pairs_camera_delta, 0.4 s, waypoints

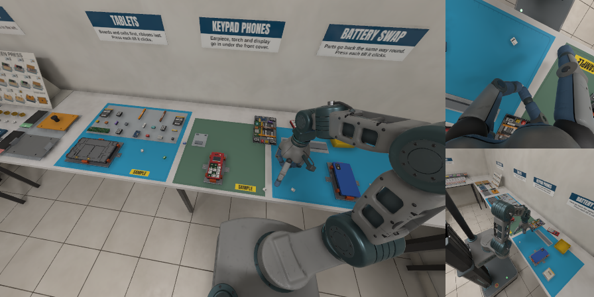R 268 69 713, 0 59 81, -86 -41 31, 0, tips 0 -6 157, 102 0 154, 0 8 158, -98 0 156. Base. Camera 692, 0 -59 -81

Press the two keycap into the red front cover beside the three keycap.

position x=-106 y=-4 z=+2 rotation rx=+0.1 ry=-4.4 rz=-5.8 thumb thumb_x=+0 thumb_y=+18 thumb_z=-12 index index_x=+0 index_y=+0 index_z=+0 middle middle_x=+0 middle_y=-29 middle_z=-21 ring ring_x=+0 ring_y=+0 ring_z=+0 | base forward=+0 left=+0 turn_left=+0.0
